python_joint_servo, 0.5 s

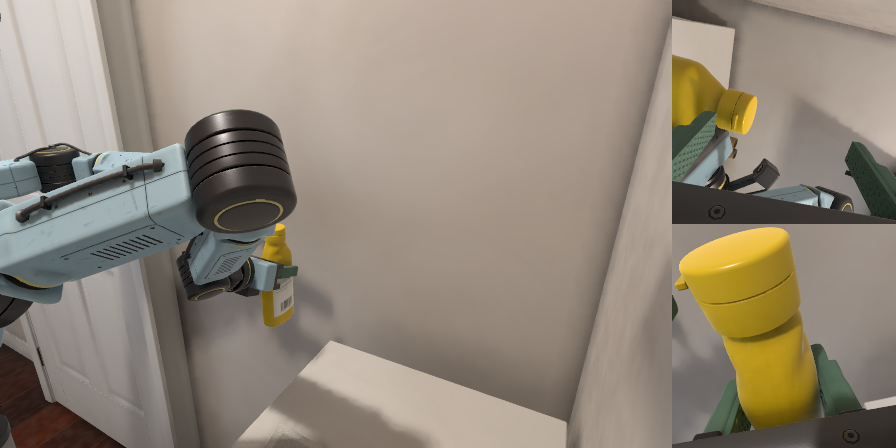R joints -41 123 9 140 -8 -62 128, 458 -316 1008, 94 -1 -35, -2 -100 -1, 43. L joints 92 0 -90 74 -29 20 -151, 446 -276 1144, -3 -98 -17, 0 -17 99, 110. Torso joints 269. Camera -130 -777 1372, 82 46 -34, 49 -87 0
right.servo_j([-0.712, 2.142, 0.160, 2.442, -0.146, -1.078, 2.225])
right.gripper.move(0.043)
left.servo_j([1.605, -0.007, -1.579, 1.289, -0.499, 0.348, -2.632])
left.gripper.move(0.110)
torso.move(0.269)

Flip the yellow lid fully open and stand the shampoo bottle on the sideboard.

right.servo_j([-0.709, 2.143, 0.159, 2.444, -0.144, -1.078, 2.224])
right.gripper.move(0.031)
left.servo_j([1.610, -0.072, -1.578, 1.227, -0.506, 0.347, -2.620])
